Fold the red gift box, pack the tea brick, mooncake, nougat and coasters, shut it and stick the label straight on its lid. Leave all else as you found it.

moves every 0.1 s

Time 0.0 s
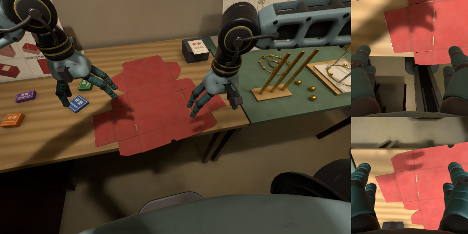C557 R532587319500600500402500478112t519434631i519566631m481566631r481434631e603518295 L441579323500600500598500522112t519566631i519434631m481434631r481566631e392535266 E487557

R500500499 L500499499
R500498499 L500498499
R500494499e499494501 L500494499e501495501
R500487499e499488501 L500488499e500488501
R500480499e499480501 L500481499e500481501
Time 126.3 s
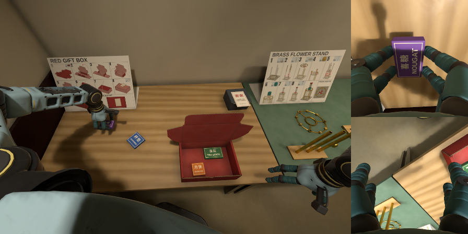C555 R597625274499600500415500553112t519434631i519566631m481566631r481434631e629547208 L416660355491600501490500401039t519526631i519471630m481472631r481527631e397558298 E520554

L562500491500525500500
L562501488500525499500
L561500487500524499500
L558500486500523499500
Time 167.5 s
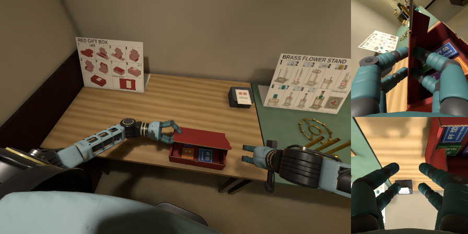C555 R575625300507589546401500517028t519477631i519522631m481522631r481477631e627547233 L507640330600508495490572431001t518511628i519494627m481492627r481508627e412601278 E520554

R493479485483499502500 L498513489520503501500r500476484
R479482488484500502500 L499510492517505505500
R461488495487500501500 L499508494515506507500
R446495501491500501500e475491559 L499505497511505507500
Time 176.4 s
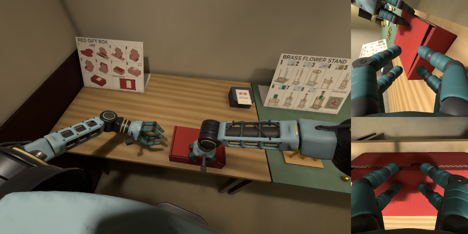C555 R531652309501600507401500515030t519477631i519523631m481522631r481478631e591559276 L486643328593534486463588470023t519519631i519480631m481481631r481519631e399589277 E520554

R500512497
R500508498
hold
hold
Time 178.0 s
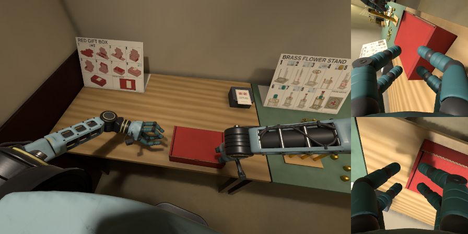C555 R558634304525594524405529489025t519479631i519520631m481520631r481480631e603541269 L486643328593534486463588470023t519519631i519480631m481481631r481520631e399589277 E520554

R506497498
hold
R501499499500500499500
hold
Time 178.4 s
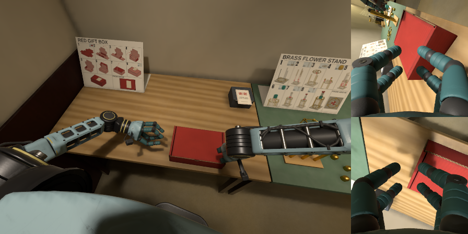C555 R559634304527593524405530488025t519479631i519520631m481520631r481480631e603540269 L486643328593534486463588470023t519519631i519480631m481481631r481520631e399589277 E520554

hold
R500500499 B500499504
B500497515
B500494532
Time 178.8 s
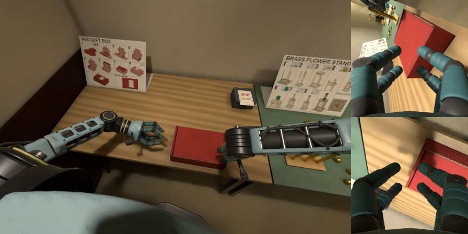C555 R559634304527593524405530488025t519479631i519520631m481520631r481480631e604540268 L486643328593534486463588470023t519519631i519480631m481481631r481520631e400589278 E520554

B500491547
B500489558
B500488564
B500488567
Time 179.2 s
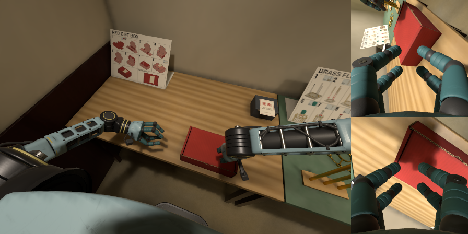C555 R559634304527593524405530488025t519479631i519520631m481520631r481480631e603540269 L486643328593534486463588470023t519519631i519480631m481481631r481520631e399589277 E520554

B500488564
B500489557
B500491546
B500494532
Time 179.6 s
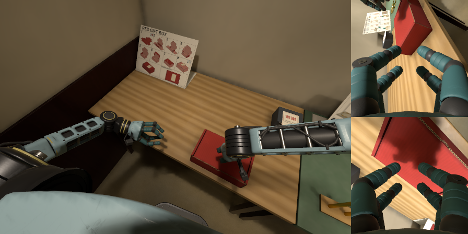C555 R558634304527593524405530488025t519479631i519520631m481520631r481480631e603540268 L486643328593534486463588470023t519519631i519480631m481481631r481520631e400589278 E520554

B500497516
hold
hold
hold
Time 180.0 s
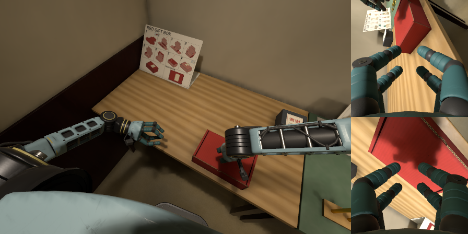C555 R558634304527593524405530488025t519479631i519520631m481520631r481480631e603540269 L486643328593534486463588470023t519519631i519480631m481481631r481520631e399589277 E520554

hold
R521503503503495495500
R541506507505489489500e517507486
R556508511507485485500e528516476
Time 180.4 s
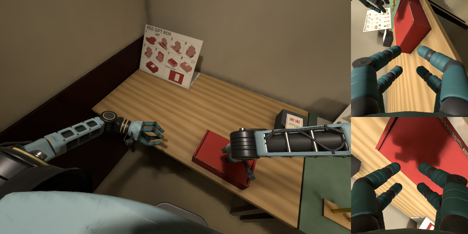C555 R564635306530591528408535484025t519479631i519520631m481520631r481480631e606540267 L486643328593534486463588470023t519519631i519480631m481481631r481520631e399589277 E520554

R561508512507484484500e534526468
R563509512508484483500e533529463 Le501501501
R563509513508484482500e530530461
R562509514508484482500e527528459
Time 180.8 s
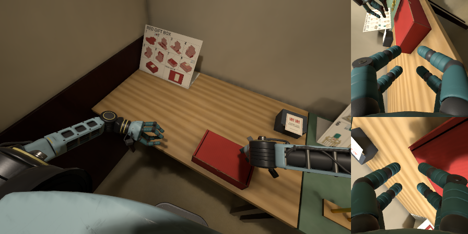C555 R587638312541581543422555470025t519479631i519520631m481520631r481480631e616549256 L485643328593534486463588470023t519519631i519480631m481481631r481520631e399589277 E520554

R562509516508484482500e523528458
R562508517508484482500e519525459
R563509517508484482500e514521464
R563509517508484482500e511516468
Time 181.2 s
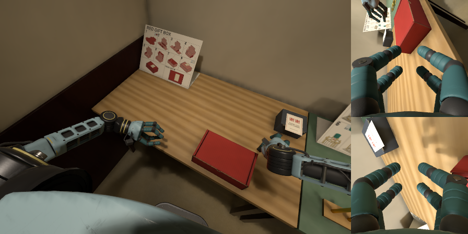C555 R607641319546568558441572463025t519479631i519520631m481520631r481480631e623557243 L485643328593534486463588470023t519519631i519480631m481481631r481520631e399589277 E520554

R563510517508483482500e507513475
R562512515508483482500
R562514514508483482500
R562516513508484483500e499518489
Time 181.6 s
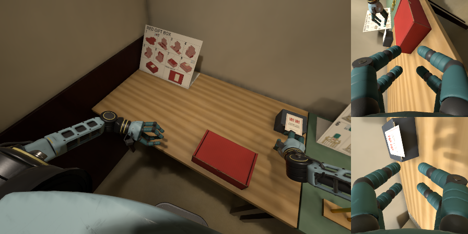C555 R625644324546554570461584461025t519479631i519520631m481520631r481480631e625561236 L485643328593534486463588470023t519519631i519480631m481481631r481520631e399589277 E520554

R559516511508484484500
R542512505505489488500
R522507501
hold
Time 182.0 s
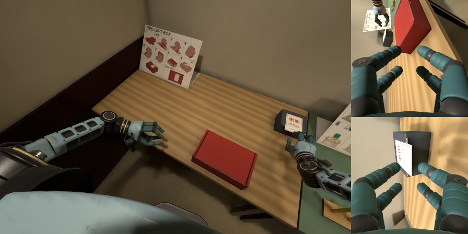C555 R641649327543542580480591463025t519479631i519520631m481520631r481480631e623566234 L485643328593534486463588470023t519519631i519480631m481481631r481520631e399589277 E520554

hold
hold
hold
hold
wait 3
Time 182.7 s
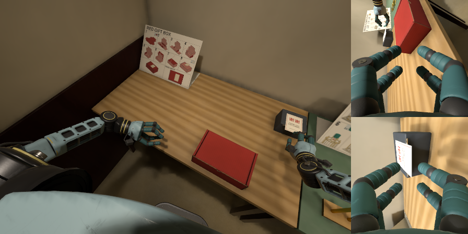C555 R641649327543542580480591463025t519479631i519520631m481520631r481480631e623567234 L485643328593534486463588470023t519519631i519480631m481481631r481520631e399589277 E520554

R503506508
R508512516
R512516521
R512515521
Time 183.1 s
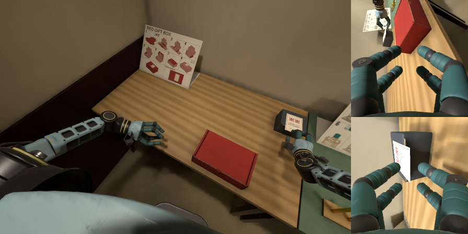C555 R644653333543542580480591463025t519479631i519520631m481520631r481480631e621570239 L485643328593534486463588470023t519519631i519480631m481481631r481520631e399589277 E520554

R511511519500500500500
R510507517
R509504516
R508504515
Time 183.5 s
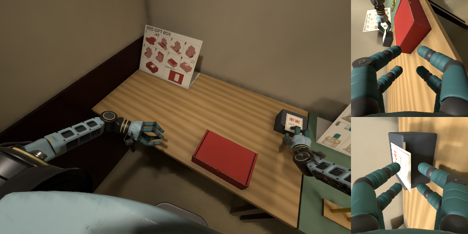C555 R647655339542542580480591463025t519479631i519520631m481520631r481480631e617574244 L485643328593534486463588470023t519519631i519480631m481481631r481520631e399589277 E520554

R506502510
hold
hold
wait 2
Rt500505500i500495500m500495500r500504500
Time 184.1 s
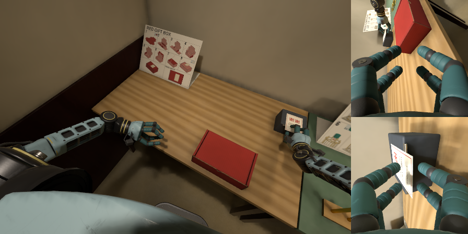C555 R649656341543542580480591463025t519479631i519520631m481520631r481480631e615576246 L485643328593534486463588470023t519519631i519480631m481481631r481520631e399589277 E520554

hold
Rm500495500r500504500
Rt499505500i500495500m500494500r500504500
Rt499505500i500495500m500495500r500504500
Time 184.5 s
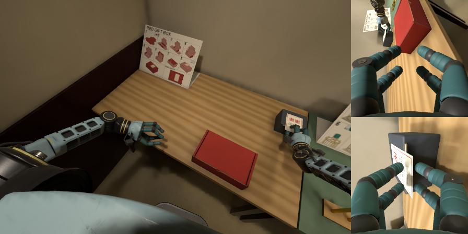C555 R649656341543542580480591463015t519484631i519516631m481515631r481484631e615576246 L485643328593534486463588470023t519519631i519480631m481481631r481520631e399589277 E520554

Rt500505500m500495500r500504500
Rt500505500i500495500m500494500r500504500
Rt500505500i500495500m500495500r500504500
Rt500505500i500495500m500494500r500504500
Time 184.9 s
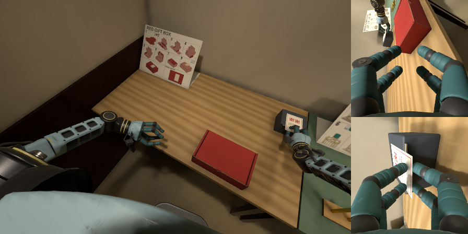C555 R649656341543542580480591463003t519491631i519510631m481509631r481488631e615576246 L485643328593534486463588470023t519519631i519480631m481481631r481520631e399589277 E520554

Rt500505500i500495500m500495500r500504500
Rt500501500i500495500r500504500
Ri500501500m500499500r500502501
Rt500505498i500494497m500493497r500505498
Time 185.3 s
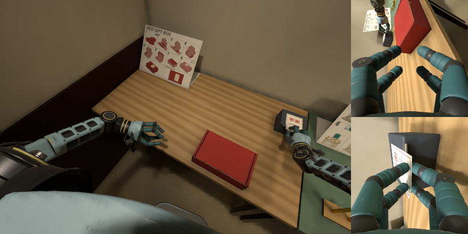C555 R649656341543542580480591463000t518492632i519508632m481506632r481491631e615576246 L485643328593534486463588470023t519519631i519480631m481481631r481520631e399589277 E520554

Rt500509496i500488494m500487493r500511495
Rt500512494i500483491m500482490r500515492
hold
R499499499i500486493
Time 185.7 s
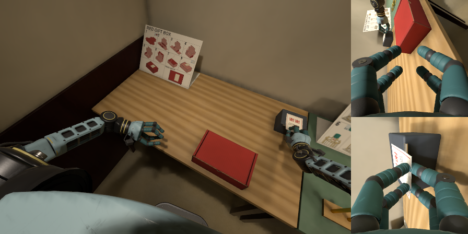C555 R649656341543542580480591463000t518494631i519506631m481505631r481493631e615576246 L485643328593534486463588470023t519519631i519480631m481481631r481520631e399589277 E520554

R499493499
R499486499
R499480499
R499476498
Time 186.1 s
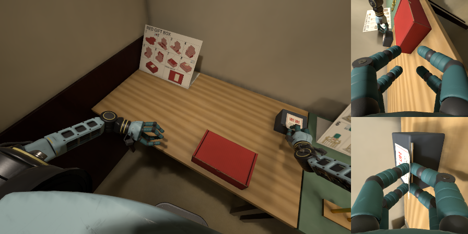C555 R648653341543542580480591463000t518494630i519506630m481504631r481493630e616573245 L485643328593534486463588470023t519519631i519480631m481481631r481520631e399589277 E520554

R500470499i500486493m500486492
R500465499
R501461499e514473489
R497460500e512472490
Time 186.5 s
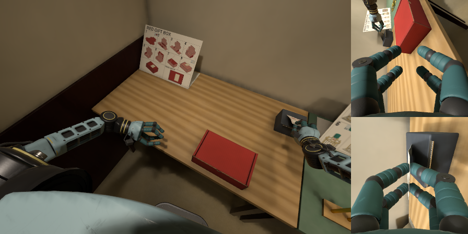C555 R648642341543542580480591463000t518494630i519506630m481504630r481493630e621566242 L485643328593534486463588470023t519519631i519480631m481481631r481520631e399589277 E520554

R480465504e507477498
R460473508
R445481509500501500500
R437486507
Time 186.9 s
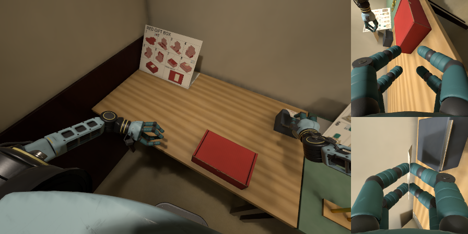C555 R641632343543542580480591463000t518494630i519506630m481504630r481493630e623559242 L485643328593534486463588470023t519519631i519480631m481481631r481520631e399589277 E520554

R435490502
R434492499e492500517
R434495496500501500500e489502521
R434497493e487506522
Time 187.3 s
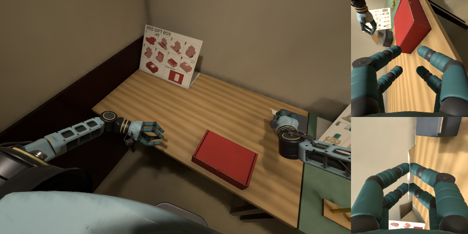C555 R616629344544542579479591463000t518494630i519506630m481504630r481493630e621558247 L485643328593534486463588470023t519519631i519480631m481481631r481520631e399589277 E520554

R434499491e485508523
R434500489501501500500e482512524
R435501485e480513524
R437503481500501500500e479515523
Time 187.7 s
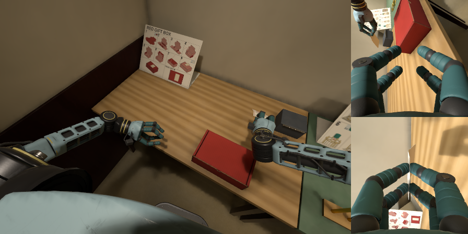C555 R594629341545542579479591464000t518494630i519506630m481504630r481493630e615562254 L486643328593534486463588470023t519519631i519480631m481481631r481520631e399589277 E520554

R439504476500501500500e478516521
R442505471e477519519
R446507464e478520515
R450509458500501500500
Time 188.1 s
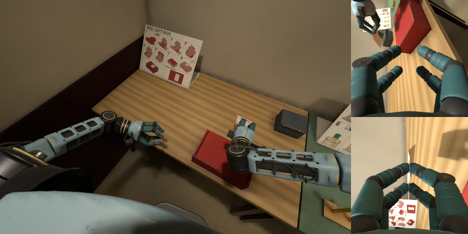C555 R576630333546542578479591464000t518494630i519506630m481504630r481493630e608567261 L486643328593534486463588470023t519519631i519480631m481481631r481520631e399589277 E520554

R457510452
R463511447500501500500
R470512443m500486493r500514492
R476512443500502500500
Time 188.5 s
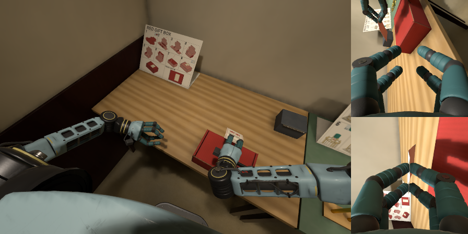C555 R561634315546542578479591463000t518494630i519506630m481504630r481493630e602576262 L486643328593534486463588470023t519519631i519480631m481481631r481520631e399589277 E520554

R485508459
R493505477
hold
hold
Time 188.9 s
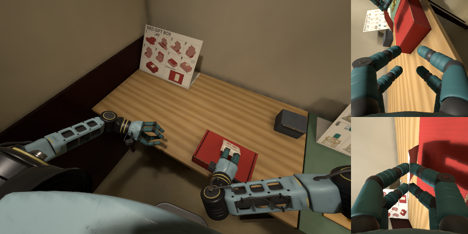C555 R557637305547542577478591464000t518494630i519506630m481504630r481492630e600581261 L486643328593534486463588470023t519519631i519480631m481481631r481520631e399589277 E520554

hold
hold
hold
hold
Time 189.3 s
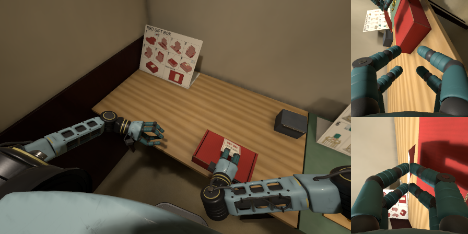C555 R557637305548542577478591464000t518494630i519506630m481504630r481492630e600581261 L486643328593534486463588470023t519519631i519480631m481481631r481520631e399589277 E520554

R502500499
hold
hold
hold
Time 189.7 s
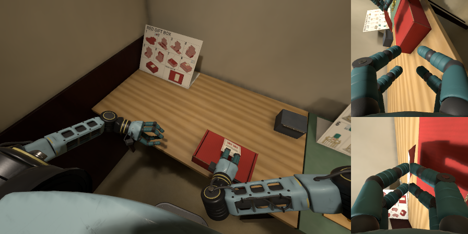C555 R557637305548542577478591464000t518494630i519506630m481504630r481492630e600581261 L486643328593534486463588470023t519519631i519480631m481481631r481520631e399589277 E520554

R500506498 L522498498504505503500t500506500i500494500m500494500r500506500
R499512498 L544497498508511505500
R499515498 L561496498511515507500
R500514498 L566496498513517508500
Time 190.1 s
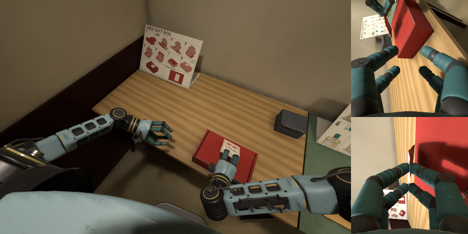C555 R557640304548542577478591464000t518494630i519506630m481504630r481492630e599582261 L497643327590539480457588479033t519525631i519475631m481476631r481525631e405592282 E520554

R499512497499500501500m500487494e499509494 L567495497513517509500
R498511496498500502500e501509492 L567495497513517509500
R497511494496500503500 L567495497513517509500
R497511493494500504500 L567495497513516509500
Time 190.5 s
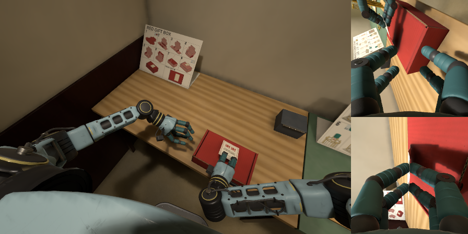C555 R556644303547545576476589462000t518494630i519506630m481504631r481492630e598585259 L519642326580551469447585502035t519525631i519474631m481475631r481525631e420596293 E520554

R497511493491500506500 L567495497513516509500
R498511494488500508500 L566495497513516508500
R498510495486500509500 L566495497514517508500
R498509496485500510500 L565496495513516508500e570485524
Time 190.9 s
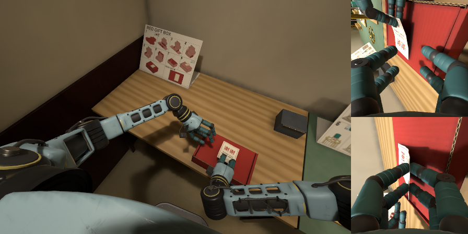C555 R555648302544555571471583453000t518494630i519506630m481504631r481492630e600585257 L538641326570561463442579522035t519525631i519474631m481475631r481525631e441596303 E520554

R499506497489500507500 L555501490509511506500
L544506485
L535511481
R498500499499500501500 L530513480501500500500
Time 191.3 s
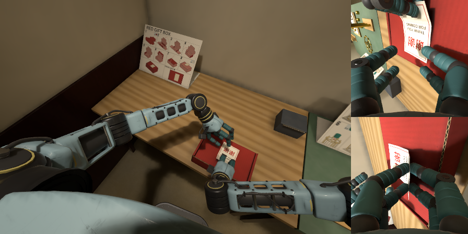C555 R554650301539566564465575444000t518494630i519506630m481504631r481492630e602584256 L557643322561569461441572536035t519525631i519474631m481475631r481525631e457594306 E520554

L524514484
L517515488
L510515492
L504513496
